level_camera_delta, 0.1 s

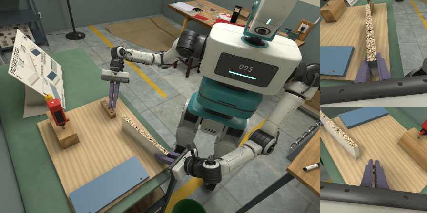R -165 656 640, -5 71 -70, -100 0 7, 6. L 72 712 418, -61 58 55, 67 0 74, 18. Base. Camera 757, 7 70 71, 99 -10 0

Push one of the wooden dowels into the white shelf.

R525469478499483500494 L500501500500500499482 B500500500
